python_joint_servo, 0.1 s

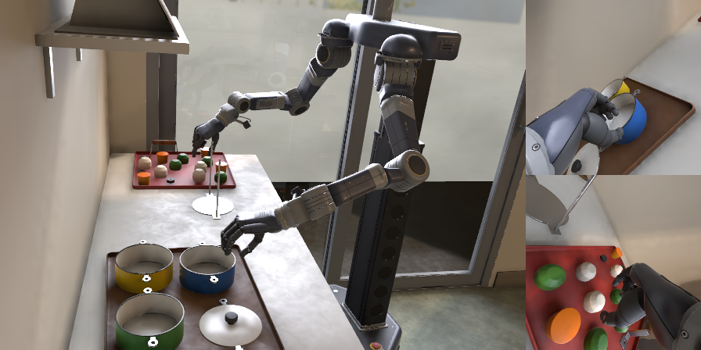R joints 70 40 -89 92 31 -46 -7, 544 -254 79, 21 -17 -96, 89 44 12, 36, tips 15 11 124, 15 82 125, 6 44 75, -10 40 66, -21 39 59. L joints 71 48 -69 56 96 -40 -64, 593 443 86, 36 -11 -93, -89 26 -37, 24, tips 15 -27 125, 21 -66 126, 4 -66 125, -12 -67 122, -28 -69 109. Torso joints 673. Base. Camera 891 1442 706, -31 -88 -37, -95 30 9
right.servo_j([1.228, 0.705, -1.558, 1.600, 0.545, -0.811, -0.119])
right.gripper.move(0.036)
right.move_thumb(0.015, 0.011, 0.124)
right.move_index(0.015, 0.082, 0.125)
right.move_middle(0.006, 0.044, 0.075)
right.move_ring(-0.010, 0.040, 0.066)
right.move_little(-0.021, 0.039, 0.059)
left.servo_j([1.242, 0.838, -1.204, 0.983, 1.669, -0.698, -1.112])
left.gripper.move(0.024)
left.move_thumb(0.015, -0.027, 0.125)
left.move_index(0.021, -0.066, 0.126)
left.move_middle(0.004, -0.066, 0.125)
left.move_ring(-0.012, -0.067, 0.122)
left.move_little(-0.028, -0.069, 0.109)
torso.move(0.673)
base.move(0.000, 0.000, 0.000)

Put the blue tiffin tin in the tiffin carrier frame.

right.move_thumb(0.015, 0.012, 0.124)
right.move_ring(-0.010, 0.041, 0.067)
right.move_little(-0.021, 0.039, 0.060)
left.servo_j([1.236, 0.832, -1.198, 0.971, 1.677, -0.701, -1.132])
left.move_index(0.021, -0.065, 0.125)
